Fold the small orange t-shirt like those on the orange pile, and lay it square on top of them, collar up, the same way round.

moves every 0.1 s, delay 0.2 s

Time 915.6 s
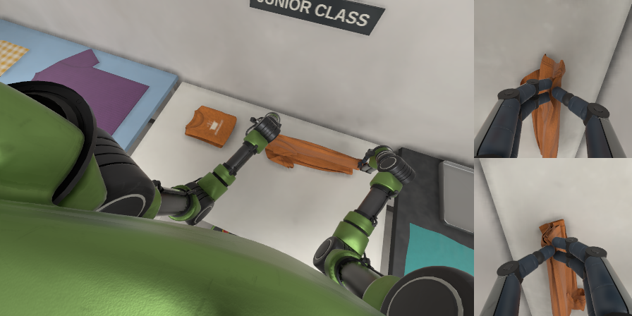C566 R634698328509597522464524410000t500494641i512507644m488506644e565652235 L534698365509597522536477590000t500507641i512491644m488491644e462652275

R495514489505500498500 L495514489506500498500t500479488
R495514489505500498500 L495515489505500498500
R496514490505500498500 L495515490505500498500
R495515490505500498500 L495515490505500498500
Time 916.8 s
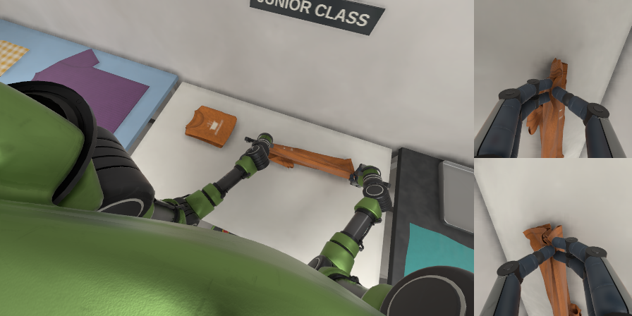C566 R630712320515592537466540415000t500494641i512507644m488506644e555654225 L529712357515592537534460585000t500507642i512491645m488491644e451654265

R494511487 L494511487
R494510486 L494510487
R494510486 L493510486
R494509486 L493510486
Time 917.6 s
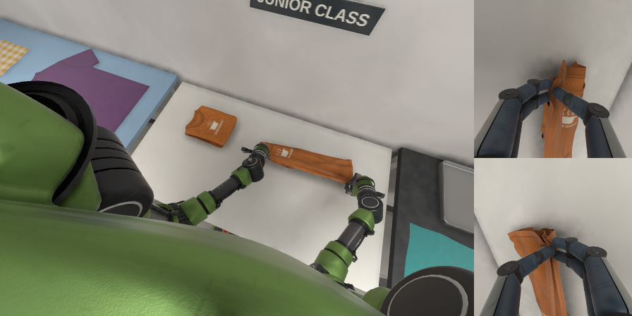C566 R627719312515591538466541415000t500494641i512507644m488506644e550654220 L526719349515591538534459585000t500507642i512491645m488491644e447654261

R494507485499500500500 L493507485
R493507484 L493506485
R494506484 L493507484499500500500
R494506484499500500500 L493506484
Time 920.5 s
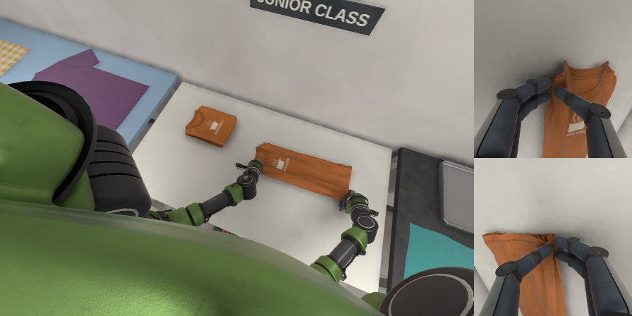C566 R620726295514593534466537414008t500487644i512513646m488512646e540653213 L520726333514593535534462586009t500513644i512487645m488487646e436653255

Rt500497500 Lm500497500
Ri500501500 Li500499500
hold
Rt500498500i500502500m500502500 Lt500502500i500498500m500497500
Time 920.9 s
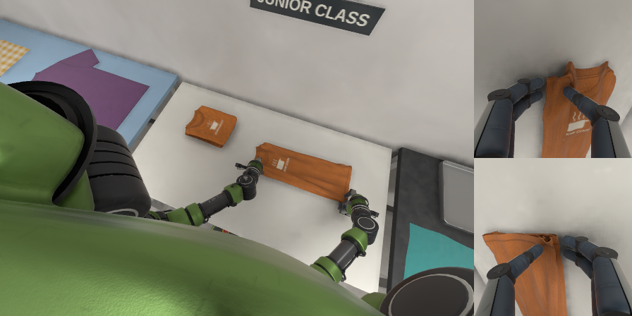C566 R620725294514593534466537414030t500476646i512523647m488523646e539652213 L520725333514593535534462586030t500524645i512477646m488477646e436652255

L500499499
R499498499m500502500 Lm500498500
L500498499
Rt500497500i500503500m500503500 Lt500503500i500497500m500497500
hold
R500499500
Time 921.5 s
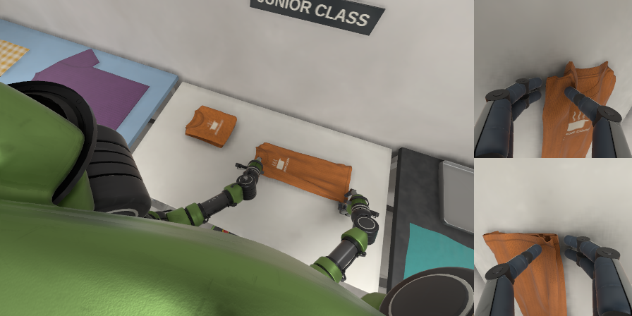C566 R620725294514593534466537414034t500474646i512525647m488525647e539652213 L520725333514593535534462586034t500526645i512475646m488475646e436652255

L499499500m500499500
R500498500t500498500i500503500m500503500 Lt500502500i500497500m500498500
R499497499 L499497499
R499496498t500497500i500504500m500504500 L499496498t500504500i500496500m500496500
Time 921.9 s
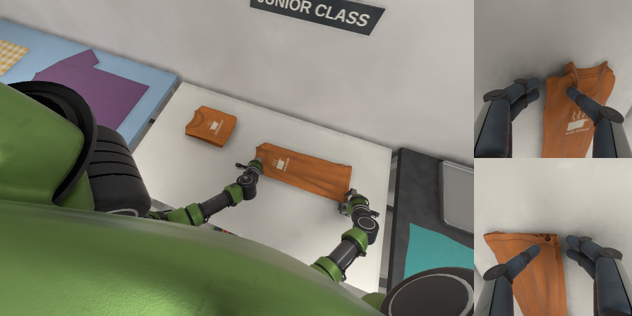C566 R620725294514593534466537414039t500471646i512527647m488527647e539652213 L520725333514593535534462586039t500529645i512473647m488472647e436652255

R499494498t500497500 L499494498
R499493497 L499493498499500500500
R499490497 L499490497
R498487497499500501500 L499487497498500501500
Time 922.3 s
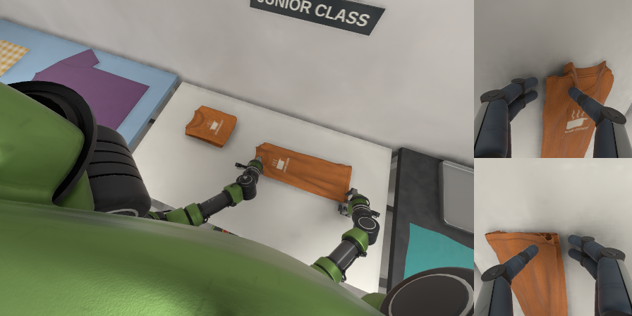C566 R620724294514593534466537414046t500468646i512531647m488531647e539652213 L519724332514593535534462586046t500532645i512469647m488469647e436652255

R499482497497500501500 L499482497497500502500
R499478497495500502500 L499478497495500502500
R499474498493500503500 L499474498493500503500
R499473498492500503500 L499473498492500503500
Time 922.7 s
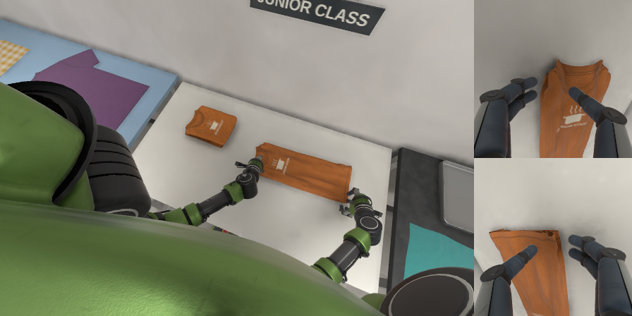C566 R619720293513594533466535413047t500467646i512532647m488532647e538652212 L519720332513594532535465587047t500533645i512468647m488468647e435652254

R499473498491500503500 L499473498491500504500
R499476498491500503500 L499476498491500503500
R500480498493500503500 L499480498493500503500
R500485499495500503500 L499486499495500502500
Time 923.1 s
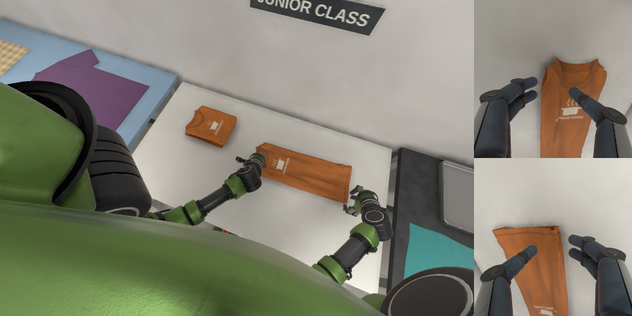C566 R619711293510596524465526410047t500467646i512532647m488532647e538652212 L519711331510597524536474590047t500533645i512468647m488468647e435652254

L500491499
hold
R499498499499500500500
hold
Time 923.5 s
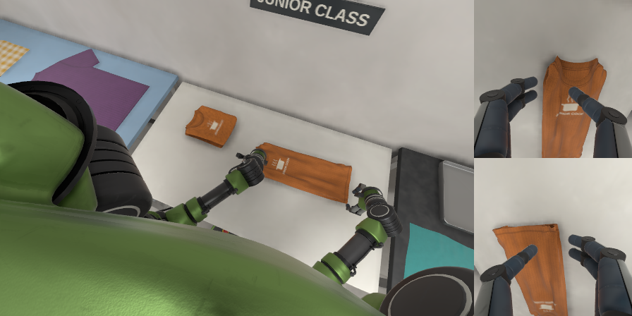C566 R619707292507598519464520409047t500467646i512532647m488532647e540653213 L519707331508598519536480591047t500533645i512468647m488468647e437653255

hold
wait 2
R500499500 L499500499500498500500
R500499501500498500500 L499500500499495499500
R501499502500497499500 L499500500499493499500
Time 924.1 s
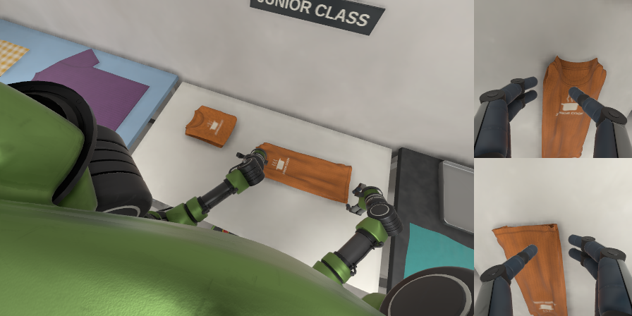C566 R619707292507598518464520409047t500467646i512532647m488532647e541653213 L519707331507598519536480591047t500533645i512468647m488468647e437653255

R501500503499496499500 L500499500499490498500
R501500504499496499500 L500499499499487497500
R501499505499495499500 L500499500499483497500
R502499506499494499500 L500500500500480496500
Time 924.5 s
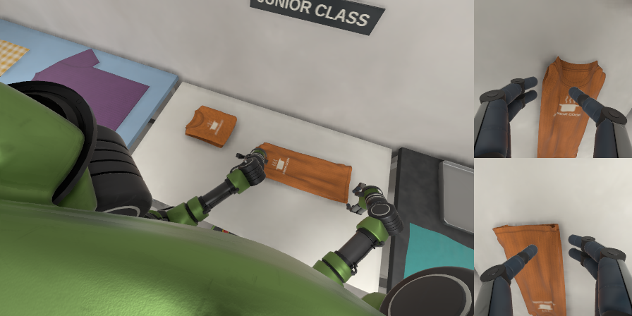C566 R619707293507598518466520408047t500467646i512532647m488532647e541653214 L519707331507598518530481593047t500533645i512468647m488468647e438653256

R503499506499492499500 L500500501500477495500
R503499507498491499500t500499500i500501500m500501500 L501499502501474494500i500499500m500499500
R503499508498491499500 L501499504501471493500
R503499509498490499500 L502499505501469492500
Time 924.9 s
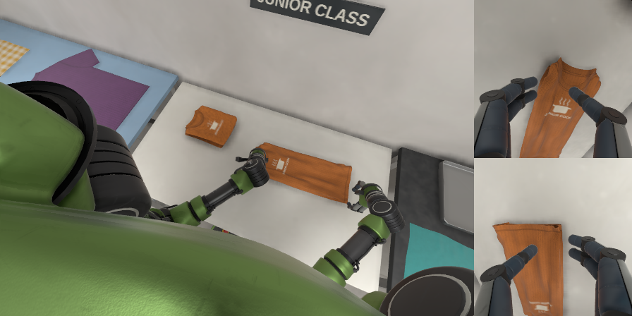C566 R620707295507598517472519406047t500467646i512532647m488532647e543653215 L519707331508598519509480598047t500533645i512468647m488468647e440653257

R503499509498490499500 L502499505502467491500
R503499510498489499500 L502500506502467490500
R503499510498488499500 L502500506502467489500
R503499511498488499500 L502500507503467488500t500501500
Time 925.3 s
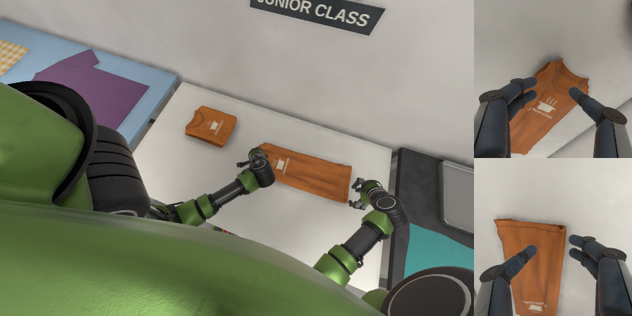C566 R621707298507599516483516403049t500467646i512532647m488532647e547654218 L520707333509597523475480595048t500533645i512468647m488468647e444654260

R503499512498487499500 L502499507503467488500
R502499513497487499500 L503499508503467487500
R501499514497486499500 L503499508502467486500
R499499515497486499500 L503500508502468486500
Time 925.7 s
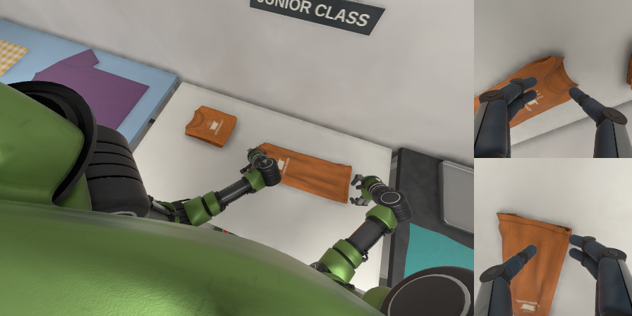C566 R622707301506599514496514401049t500467646i512532647m488532647e551654221 L520707335512595530440483578049t500534645i512468647m488467647e449654263

R497499516498485499500 L502500508501468485500
R495499516498485500500t500499500i500501500m500501500 L503500507501468485500i500499500m500499500
R494499517498485500500 L503499506501468484500
R493499518497485500500 L505499506500469484500
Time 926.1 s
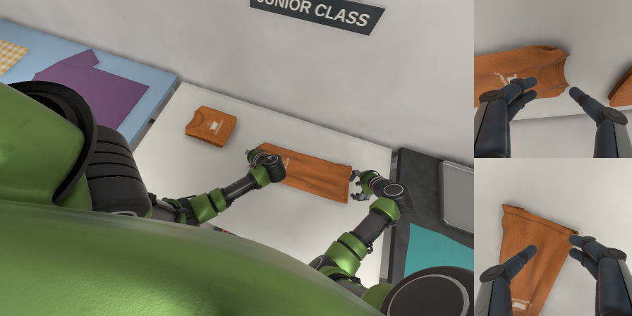C566 R622707306505599511512511401049t500467646i512532647m488532647e556654226 L522707338515592537415493552049t500534645i512468647m488467647e453654265

R493499519497484499500 L507499505500469484500
R491499519497484499500 L509500503499470483500
R490499520498484499500 L511499502498470483500
R489499520498484500500m500501500 L512500500497470483500t500501500i500499500
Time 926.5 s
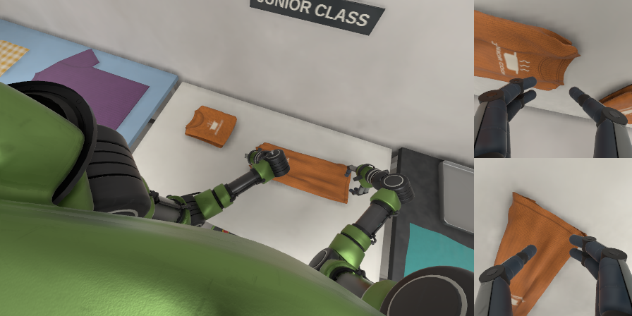C566 R621707312504600509528508404050t500466646i512533647m488533647e561653230 L523707340517589543402510519050t500534645i512467647m488467647e457653268

R488499520498484500500 L513499498496470483500
R487499521498484500500 L515499497495470483500
R486499520498484500500 L516499495494470483500
R486499521498484500500 L517499494493470483500
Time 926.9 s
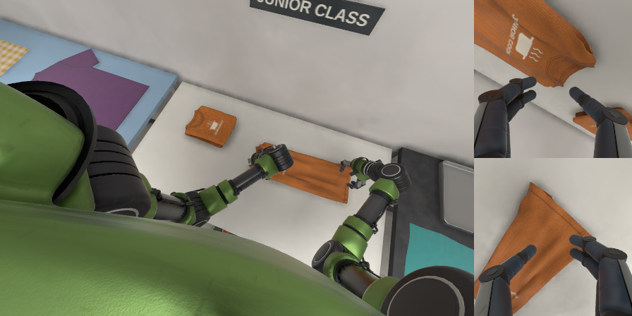C566 R618707318503600507545505411050t500466646i512533647m488533647e565652235 L527707341519586547405529486050t500534645i512467647m488467647e461653270

R485500521498485500500 L518499493493471484500
R484500521498485500500t500499500i500501500 L519500493493471484500m500499500
R484500520498485500500 L520499493493471483500
R483500520498485500500 L521499493493470483500
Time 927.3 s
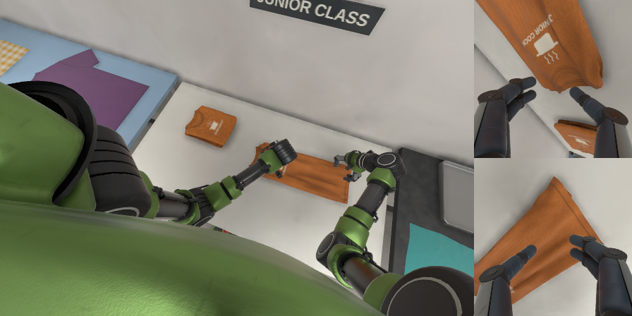C566 R614707324502600505560503420050t500466646i512533647m488534647e568650240 L534707338519586548422543454051t500535645i512466647m488467647e464652272

R483501520498486501500 L521500491493470483500
R482502520499486501500 L522500491492470484500
R483502519499486501500 L522500489491470485500
R482502518499486500500t500499500i500501500m500501500 L522500489489470485500t500501500i500499500
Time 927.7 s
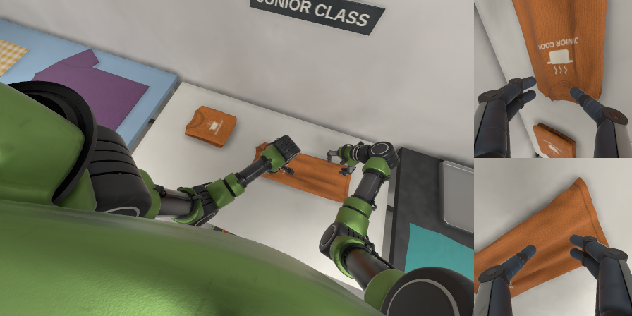C566 R609707330502600503572501431051t500465646i512534647m488534647e570648246 L541707336519586548450550430051t500535645i512466647m488466647e467652274

R483502518499487500500 L521501488488470486500
R482503517499488500500 L521502487487470487500
R482503516499489500500 L521503486487470488500
R482503515499489500500 L521503485486469489500
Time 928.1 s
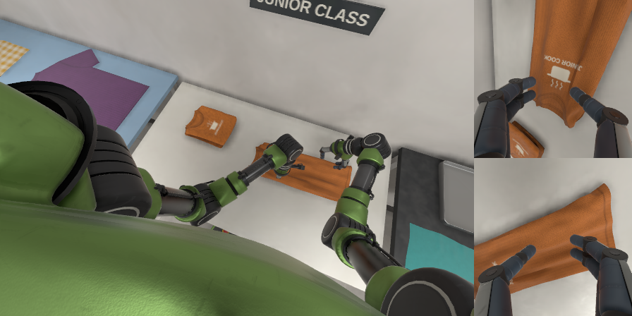C566 R604708336501600501582500443052t500465646i512534647m488534647e572646252 L548707332517588545485547413052t500535645i512466646m488466647e469651275

R482503514499490500500 L520503485486469490500
R482503513500491501500 L520504485485468491500m500499500
R483503513500492501500 L519504485485468492500
R483503511500492501500 L518504484485467494500
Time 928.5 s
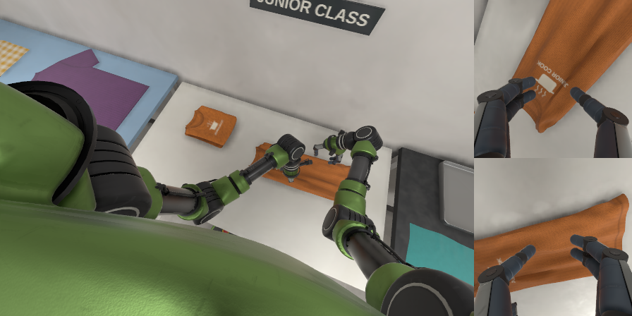C566 R598710342501600500588499453053t500464646i512534647m488534647e572644258 L555708328514592537521533408052t500535645i512466646m488466647e471650276

R484503510500493500500 L518504485485467495500
R484503509500494500500 L517504485486467496500
R484503507500495500500 L516504485486469497500
R485503506500496500500t500499500i500501500m500501500 L514504486487470498500t500501500i500499500
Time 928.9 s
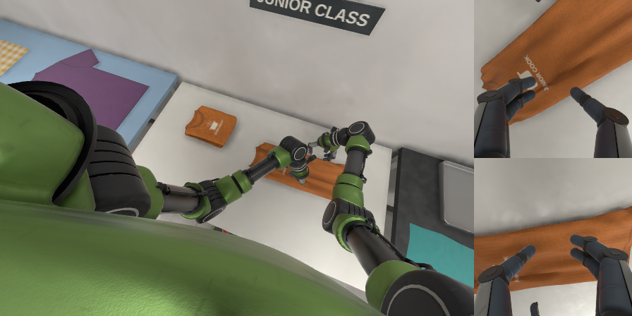C566 R593711346500600500592500461053t500464646i512534647m488534647e572642262 L561710323509596525555516418052t500535645i512466646m488465646e473650277

R486503505 L513503487488473499500
R487502504500498500500 L512503488490475500500
R489502504 L511503489491479501500
R490501503 L509503490492482501500
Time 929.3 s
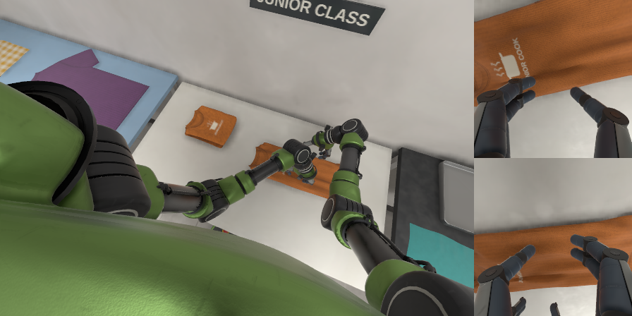C566 R588712348500600499594500466054t500464646i512535647m488535647e571641264 L566712318505599513580504440053t500536645i512465646m488465646e475649277

R491501502 L507503491493485501500
R492501502 L506502492494488501500m500499500
R494501501 L504501494496491501500
L503501496497495501500
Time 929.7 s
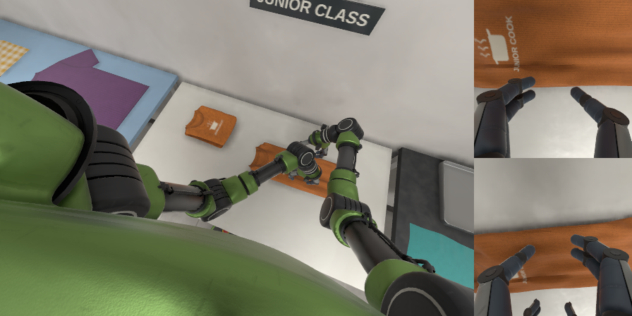C566 R585713349500600499594500467054t500464646i512535647m488535646e570641265 L569713315501600504591500459054t500536645i512465646m488465646e477648278

L501500498
L500500499499499500500
hold
R498499499
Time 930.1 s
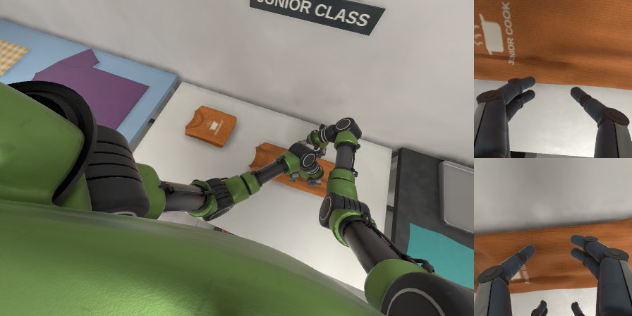C566 R584714350500600499594500467054t500464646i512535647m488535646e570640265 L571713313500600500594500466054t500536645i512465646m488465646e479648278

L499499499
hold
R499500499 L499500499
R499502499 L499502499
R499506499 L499506500
R499510499 L499510500
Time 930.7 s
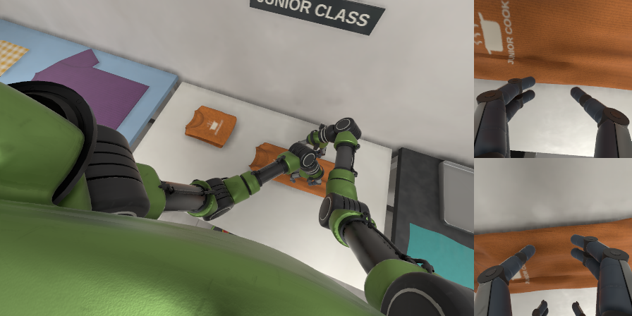C566 R584714350500600500594500467054t500464646i512535647m488535646e570641265 L571714313500600500594500467054t500536645i512465646m488465646e479648278

R499514499 L499514500
R499516499 L499516500
R499517499 L500517501
R499517499 L500517501
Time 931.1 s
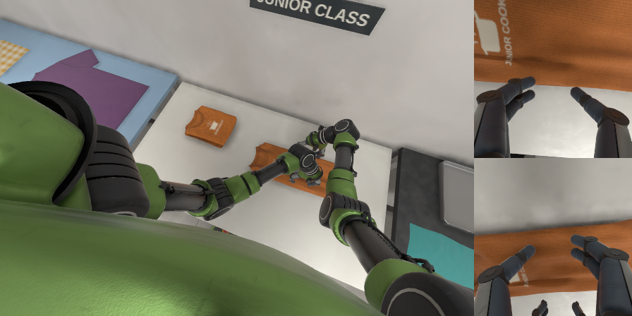C566 R584717350500600499594500467054t500464646i512535647m488535646e570640266 L571716313500600500594500466054t500536645i512465646m488465646e479648278

R499514499 L500515501
R499511499 L499511500
R499507499 L499507500
R499504499 L499504499
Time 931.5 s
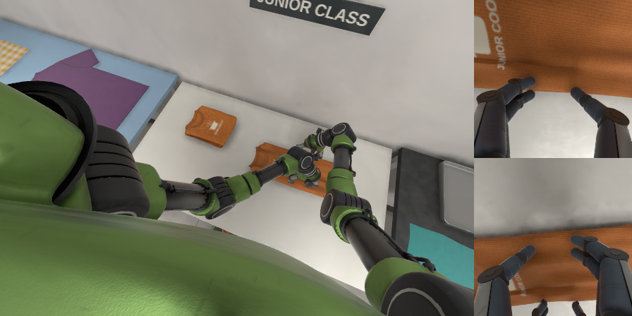C566 R584722350500600499594500467054t500464646i512535647m488535646e571639267 L571722314500600499594500466054t500536645i512465646m488465646e480647279

R499503499 L499503499
R499503499 L499504499
R499504499 L499505499
R499505499 L499505500
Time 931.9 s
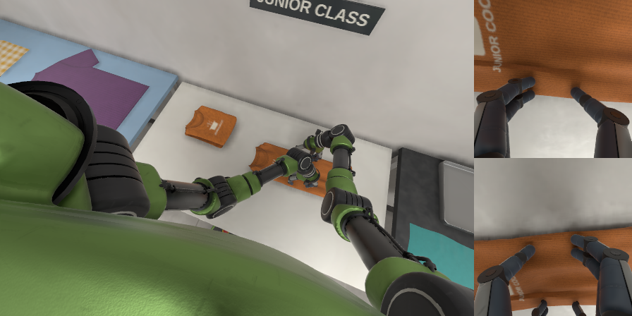C566 R584725350500600499594500467054t500464646i512535647m488535646e571638268 L571724314500600500594500467054t500536645i512465646m488465646e481647279

R499505499 L499505500
R500505500 L499506500i500499500
R500504499 L499505499
R499503499 L499504499
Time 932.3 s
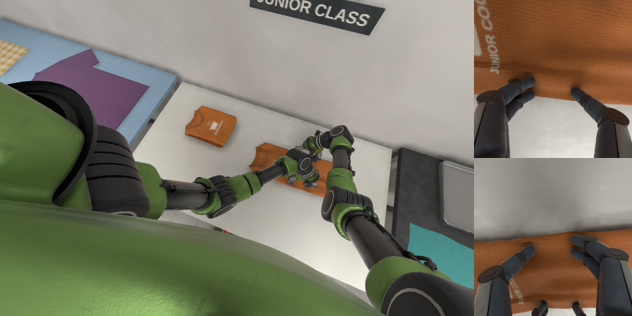C566 R584726350500600499594500467054t500464646i512535647m488535646e571638269 L571726314500600500594500466054t500536645i512465646m488465646e481647280

R499503499m500501500 Lt500501500
Ri500501500 Lt500501501
Li500499501
hold
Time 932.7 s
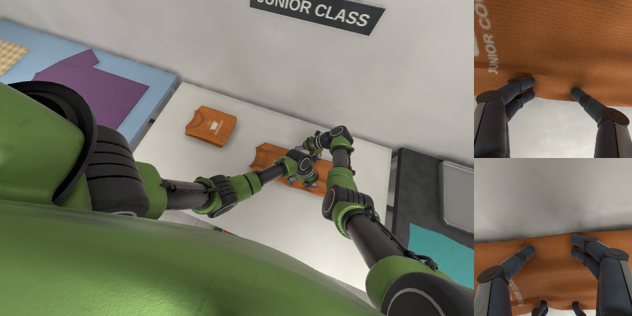C566 R583727351500600500594500467055t500463645i512535647m488535646e571637272 L571727315500600500594500467054t500536645i512465646m488465646e482647281

Rt500499500m500501501 Lt500502500
Lt500502500i500498501m500499500
hold
Rt500501500i500499500m500499501 Lt500499500i500501500m500501500
Rt500504500i500497500m500497500 Lt500496500i500503500m500503500
Rt500510498i500492499m500493499 Lt500491498i500507499m500507499
Rt500515497i500489498m500489498 Lt500487498i500510499m500510499
Rt500512498 Lt500490498
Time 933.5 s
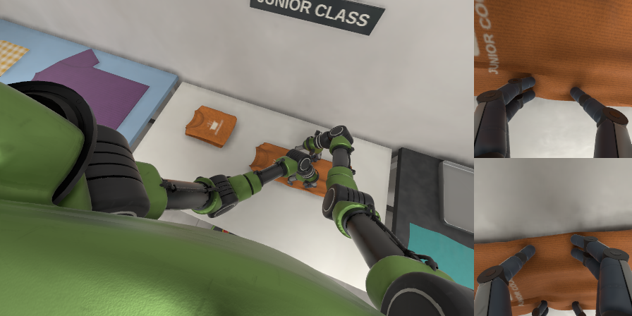C566 R583727352500600499594500467053t500465645i512534647m488535646e571637272 L571727316500600500594500467052t500535645i512466646m488466646e482647281

Rt500506500m500494500 L499502499m500505500
Rt500500501i500499501m500498501 Lt500499500i500502500m500501500
Rt500495501i500503501m500503501 Lt500504501i500498501m500498501
Rt500491502i500506502m500506502 Lt500508502i500495501m500495501
Rt500491502i500506501 Lt500508502i500495501m500495501
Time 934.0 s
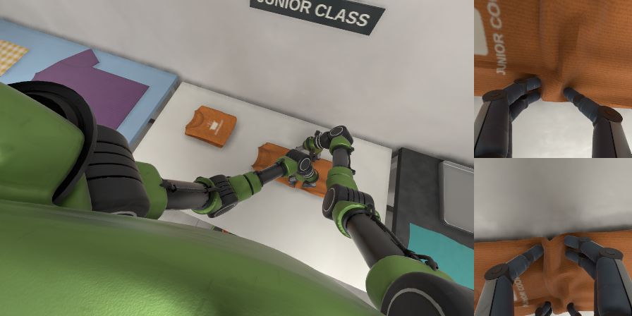C566 R584727350500600500594500467031t500477644i512525645m488525645e572637271 L571727314500600500594500467033t500524643i512474645m488474646e482646280

Rt500491502i500506501m500507502 Lt500507502i500494502m500494501
Rt500493501i500505500m500506501 Lt500506501i500494502m500495501
Ri500504501m500506501 Lm500495501
Rt500499501i500501501m500503501 Lt500501500i500498501m500499500
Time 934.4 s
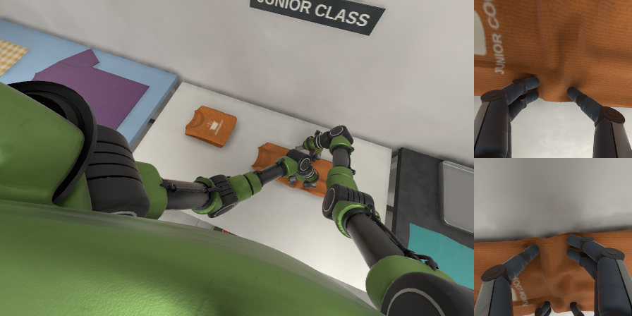C566 R583727352500600500594500467043t500469645i512530646m488529646e571637272 L571727315500600500594500467043t500531645i512471646m488470646e482647281

Rt500504500i500497500m500497500 Lt500496499i500502500m500503500
Rt500512498i500491499m500492499 Lt500489498i500506499m500507499
Rt500518495i500486497m500486497 Lt500484496i500510498m500511498
R499503498 Li500510498m500510498
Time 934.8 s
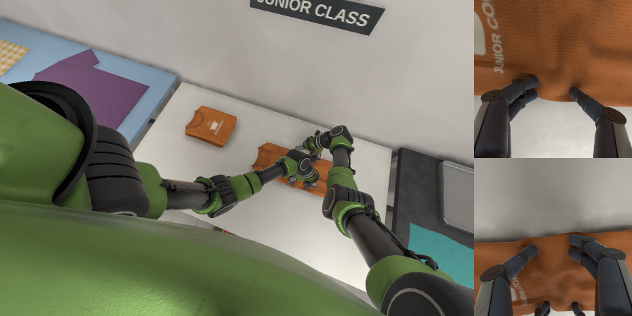C566 R583727352500600500594500467046t500468646i512531647m488530646e571637272 L571727316500600500594500467045t500532645i512470646m488469647e482647281

Rt500508498m500492499 Lt500492499
Rt500501501i500498500m500497501 Lt500499501i500503500m500503500
Rt500498502i500500501 L499501499i500501501
Rt500496503i500502502m500502502 Lt500503501i500499501m500499501
